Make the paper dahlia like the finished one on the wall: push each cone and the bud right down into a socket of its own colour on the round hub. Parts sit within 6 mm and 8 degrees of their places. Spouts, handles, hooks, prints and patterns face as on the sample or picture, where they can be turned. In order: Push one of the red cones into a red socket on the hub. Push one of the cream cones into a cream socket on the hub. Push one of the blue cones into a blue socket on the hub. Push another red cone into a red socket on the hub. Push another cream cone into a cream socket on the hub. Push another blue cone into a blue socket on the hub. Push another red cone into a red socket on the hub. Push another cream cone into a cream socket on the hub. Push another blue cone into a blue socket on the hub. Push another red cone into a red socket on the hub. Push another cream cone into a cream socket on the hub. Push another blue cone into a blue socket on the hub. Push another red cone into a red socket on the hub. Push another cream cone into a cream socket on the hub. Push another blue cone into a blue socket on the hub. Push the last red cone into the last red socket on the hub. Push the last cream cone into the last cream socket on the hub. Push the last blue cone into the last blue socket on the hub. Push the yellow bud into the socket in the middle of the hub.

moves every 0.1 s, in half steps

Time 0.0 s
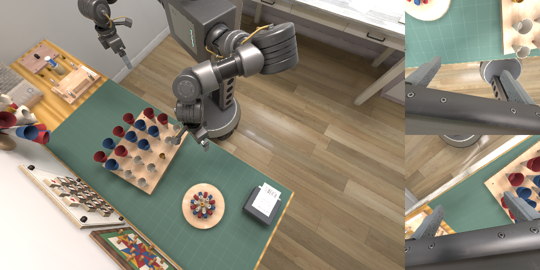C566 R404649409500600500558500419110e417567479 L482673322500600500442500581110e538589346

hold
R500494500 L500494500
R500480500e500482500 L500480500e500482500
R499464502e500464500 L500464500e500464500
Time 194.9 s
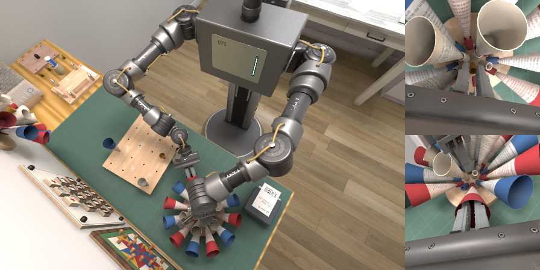C566 R475708285524553418403503474009e406647372 L483713255491599494460502591014e540629289

R504514480
R503510488
R502506496
R498504504502500501497
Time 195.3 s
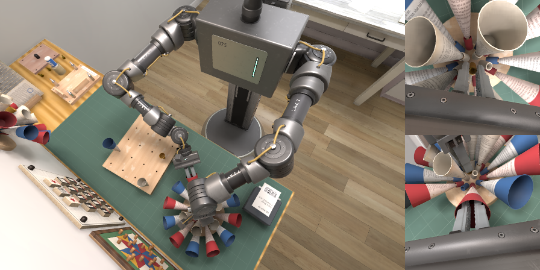C566 R475708285523553418403503474009e405647372 L483713255491599495460501591014e540629288

R499502506
R498500506 L496504509
R497498503500500500497
hold
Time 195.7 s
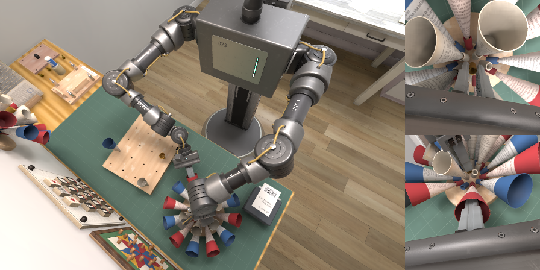C566 R475709285523553419403503474000e405647372 L483713255491599495460501591014e540629289

hold
hold
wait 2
R500500500 L497504507
R501498503 L497504507500502500510
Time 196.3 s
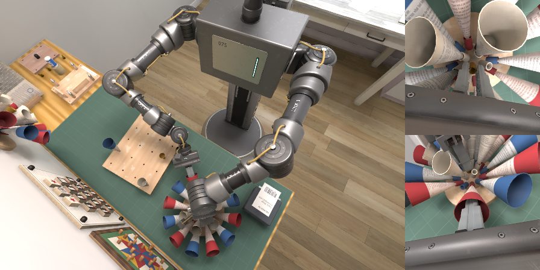C566 R474709285523553419403503474000e405647372 L483713256491599495460501592014e540629289

R497492512 L498502504500500500507
R491484525 L500498500
R484472546
R479462563501498503500
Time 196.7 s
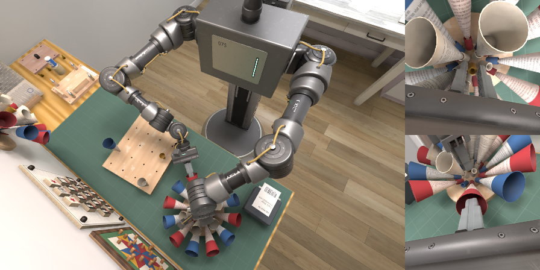C566 R473705291523553419403503474000e401644376 L482713256491599495460501591020e540629289

R467456562506496511500
R455454553512490523500e479402524 L501496503
R446460533518486530500 L502486501
R441468516522484536500 L504476500500502500500
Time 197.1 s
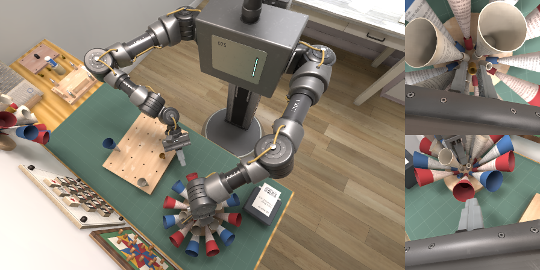C566 R463696302520562424406491468000e396627382 L482712256491599495460501592021e540628288

R440476502523480536500 L505480498500512500500
R438480493526478535500 L503490499502526501500
R434486486526478535500 L501496498502544501500
R434490482527478534500 L500498500500558500500e500484500
